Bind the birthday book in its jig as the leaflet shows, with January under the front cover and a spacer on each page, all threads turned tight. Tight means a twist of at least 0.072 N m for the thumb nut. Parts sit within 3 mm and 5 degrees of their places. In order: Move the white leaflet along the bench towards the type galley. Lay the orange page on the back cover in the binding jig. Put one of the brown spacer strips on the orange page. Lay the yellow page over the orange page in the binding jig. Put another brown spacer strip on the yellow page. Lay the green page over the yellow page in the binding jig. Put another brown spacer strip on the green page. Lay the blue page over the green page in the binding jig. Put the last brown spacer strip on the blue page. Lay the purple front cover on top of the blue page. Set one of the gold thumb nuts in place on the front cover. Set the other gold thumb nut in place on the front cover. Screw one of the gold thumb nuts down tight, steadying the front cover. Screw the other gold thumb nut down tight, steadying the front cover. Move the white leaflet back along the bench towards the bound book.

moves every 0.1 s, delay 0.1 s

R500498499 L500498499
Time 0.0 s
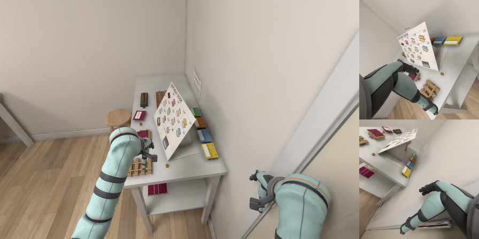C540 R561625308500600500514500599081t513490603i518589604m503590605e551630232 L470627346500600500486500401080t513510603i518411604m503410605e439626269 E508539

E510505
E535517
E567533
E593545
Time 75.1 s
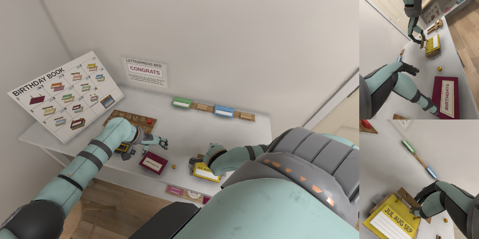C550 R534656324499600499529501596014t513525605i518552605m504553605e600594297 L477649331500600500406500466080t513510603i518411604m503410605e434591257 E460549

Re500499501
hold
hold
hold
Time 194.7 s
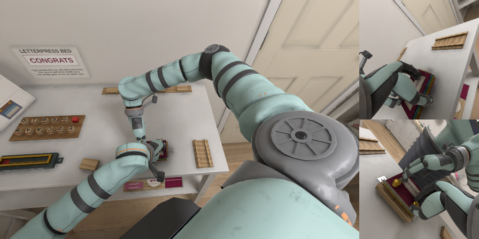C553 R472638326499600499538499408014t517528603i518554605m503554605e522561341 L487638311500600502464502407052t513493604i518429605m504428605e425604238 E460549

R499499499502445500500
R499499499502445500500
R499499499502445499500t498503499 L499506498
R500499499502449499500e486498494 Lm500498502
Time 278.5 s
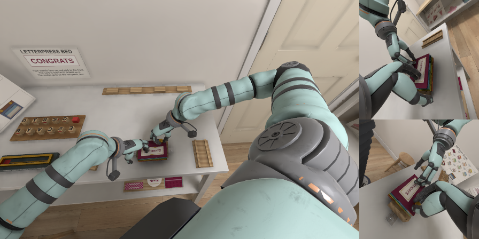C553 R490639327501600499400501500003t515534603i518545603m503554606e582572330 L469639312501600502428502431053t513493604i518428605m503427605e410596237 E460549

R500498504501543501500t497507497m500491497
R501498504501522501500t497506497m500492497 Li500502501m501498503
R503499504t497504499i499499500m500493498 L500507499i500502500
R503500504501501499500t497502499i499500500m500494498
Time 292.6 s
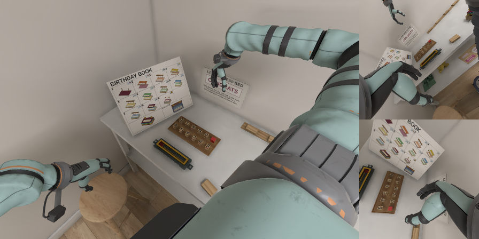C550 R541601376513592463470539587054t512506605i518573605m504573606e601540317 L441623292500600500443500418052t513493604i518428606m503428605e382574219 E460549

B530513565
B528512559
B525511553
B522509546
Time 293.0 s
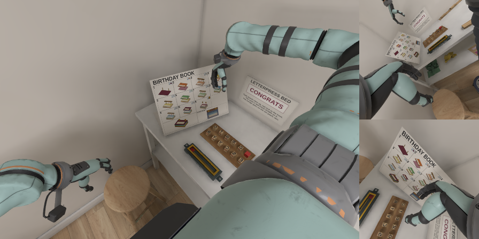C550 R542601376513592463470539587054t512506605i518573605m504573606e597540320 L441623292500600500443500418052t513493604i518428606m503428605e381574217 E460549

B518508537
B514506529
B510504521
B506502513
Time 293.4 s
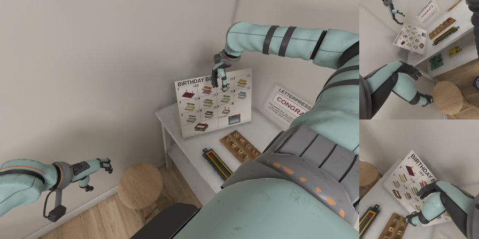C550 R542601376513592463470539587054t512506605i518573605m504573606e598540321 L441623293500600500443500418052t513493604i518428606m503428605e382574217 E460549

L502498498
hold
hold
hold
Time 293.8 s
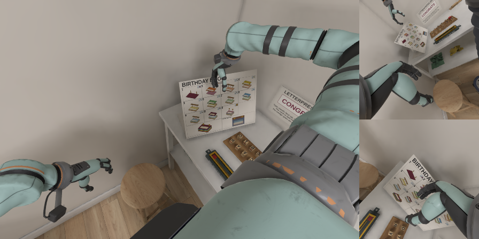C550 R542601376513592463470539587054t512506605i518573605m504573606e596540321 L441622293500600500443500418052t513493604i518428606m503428605e380574218 E460549

hold
hold
hold
hold
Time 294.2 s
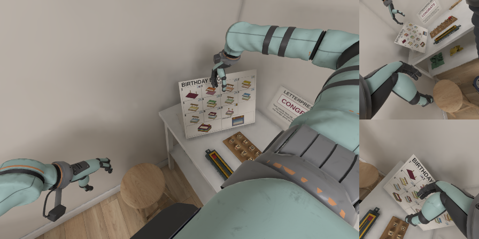C550 R542601376513592463470539587054t512506605i518573605m504573606e597541321 L441623293500600500443500418052t513493604i518428606m503428605e381574217 E460549

hold
R503498509t500498500i500502500m500501500
R505498521500501500500
R507499533
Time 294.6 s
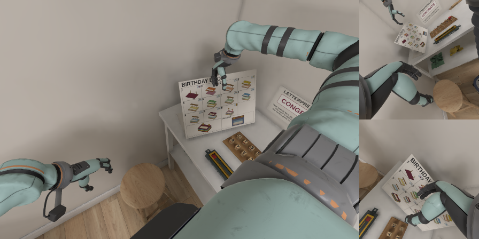C550 R542601380512592463470539587055t512506605i518573605m504574606e596542322 L441623293500600500443500418052t513493604i518428606m503428605e380574218 E460549

R509499540501502500500
R510499543
R511498543501502499500
R511497542501502499500
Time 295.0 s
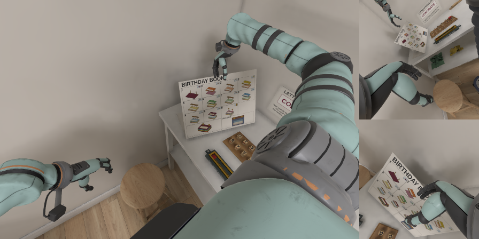C550 R547601400511592462473540588057t512504605i518574605m504574606e585556332 L441623293500600500443500418052t513493604i518428606m503428605e380574217 E460549

R511499540501502500500
R510507533
R509515523502501499500
R506518509
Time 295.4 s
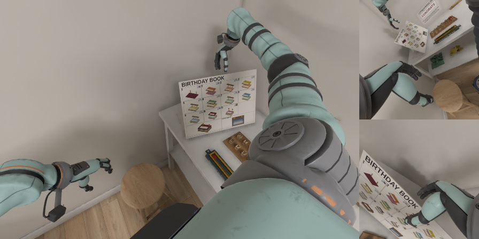C550 R552605415510592462474540588057t512504605i518574605m504574606e570560340 L441623293500600500443500418052t513493604i518428606m503428605e381574217 E460549

R504518498
R504518493
R503518491
R502518492
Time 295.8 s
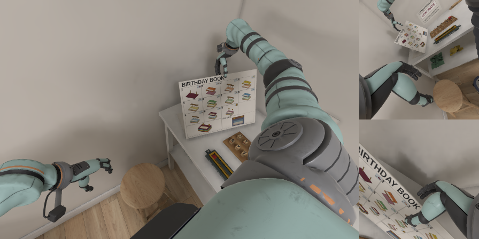C550 R553613414510592463475539589057t512504605i518574605m504574606e571563339 L441623293500600500443500418052t513493604i518428606m503428605e380574217 E460549

R501517493t500502500i500497500m500497500
R501516493i500499500m500499500
R501514493t501509500i500494500m500497499
R501507495t500503500i500497500m500497500
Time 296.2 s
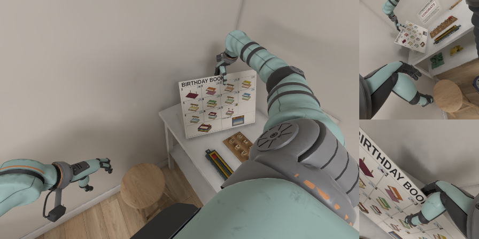C550 R554621411510592463475539589054t512506605i518573605m504573606e574567337 L441623293500600500443500418052t513493604i518428606m503428605e381574217 E460549

Rt500506500i500495500m500497500
Rt500499500i500499500m500499500
Rt500501500i500498500m500498500
Rt500504500i500495500m500495500
Rt500504500
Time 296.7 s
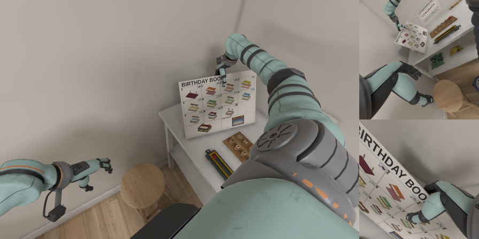C550 R554622411510592463475539589046t513510605i518568605m504569605e575568336 L441623293500600500443500418052t513493604i518428606m503428605e380574217 E460549

Rt500504500i500495500m500495500
Rt500504500i500495500m500495500
Rt500504500i500495500m500495500
Rt500504500i500495500m500495500
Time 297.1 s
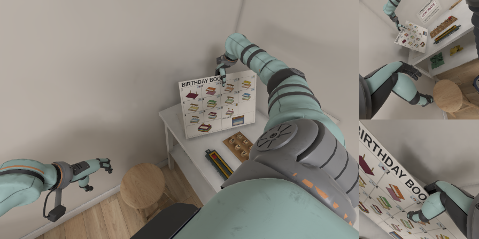C550 R554622411510592463475539589035t513515605i518562605m504563605e575568336 L441623293500600500443500418052t513493604i518428606m503428605e380574217 E460549

Rt500505500i500495500m500495500
Rt500505500i500495500m500495500
Rt500505500i500494500m500495500
Rt500505500i500494500m500495500
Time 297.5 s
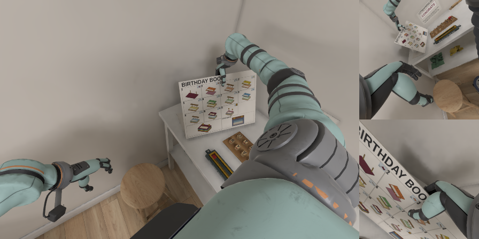C550 R554622411510592463475539589025t513520605i518557605m504558605e575568336 L441623293500600500443500418052t513493604i518428606m503428605e380574217 E460549

Rt500505500i500494500m500495500
Rt500505500i500494500m500495500
Rt500506500i500499500m500495500
Rt500506500m500495500
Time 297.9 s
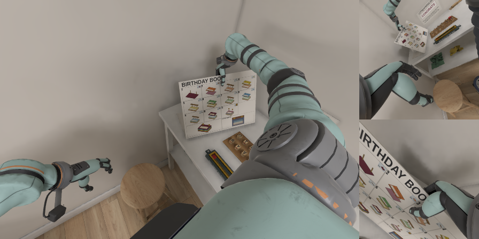C550 R554622411510592463475539589013t513526605i518550606m504551605e575568336 L441623293500600500443500418052t513493604i518428606m503428605e380574217 E460549

Rt500506500m500495500
Rt500506499m500500499
Rt500506499m500501499
Rt500502499i500497499m500498499
